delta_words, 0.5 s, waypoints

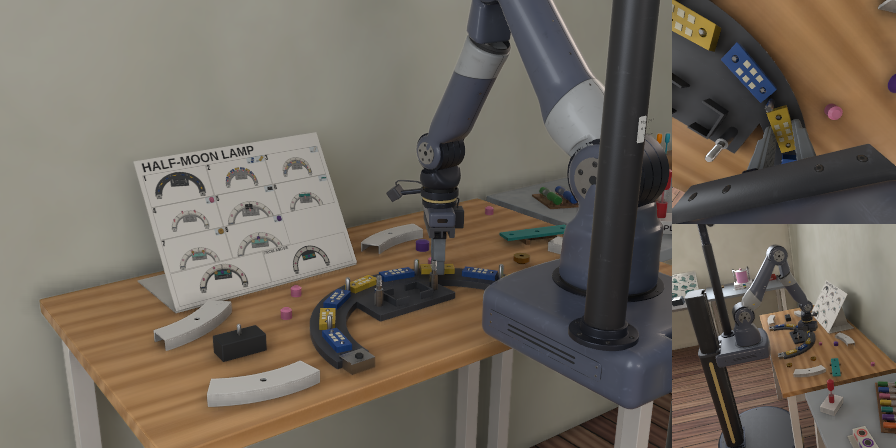R 185 581 1455, 0 100 -1, 1 1 100, 25. Base. Camera 612, 0 32 95, 100 1 0

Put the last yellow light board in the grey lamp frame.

R right 1 down 4 open 10 B500500500
